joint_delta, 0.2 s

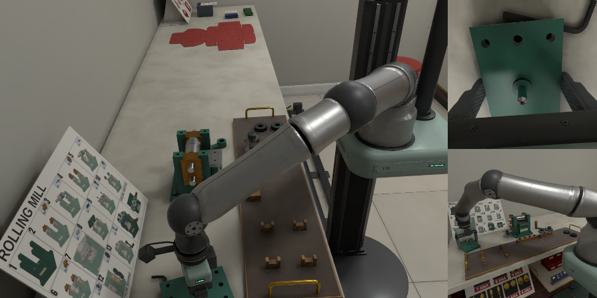R joints 32 70 -42 58 43 63 3, 474 -538 18, 1 -4 -100, -96 -29 1, 94. Torso joints 513. Base. Camera 973 -439 718, -83 -3 -56, 1 100 -7

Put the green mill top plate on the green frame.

R500487500513495502484490 B500500500
